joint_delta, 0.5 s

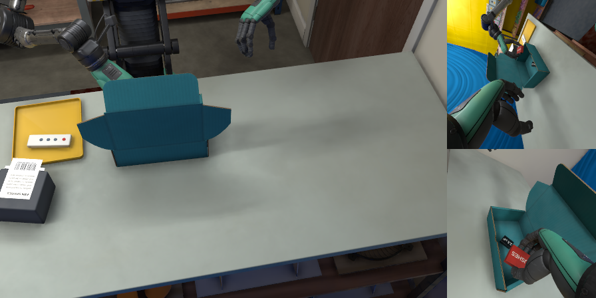R joints 48 27 -38 105 53 -82 3, 503 -28 920, -6 4 -100, 69 72 -1, 37, tips 15 19 124, 21 71 126, 4 71 126, -13 71 121, -27 67 109. L joints 10 64 17 121 89 -74 -65, 461 325 1012, 53 11 -84, -19 98 1, 54, tips 15 -12 125, 21 -82 125, 4 -82 125, -13 -83 122, -28 -85 109. Torso joints 240. Base. Camera 1354 64 1885, -56 11 -82, 18 98 1

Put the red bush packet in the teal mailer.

R576309400342316523670485t500508499i500495499m500496498r500499500l500500500 L500500500499501500500500t500500500i500500500m500501500r500499500l500500500 B500500500
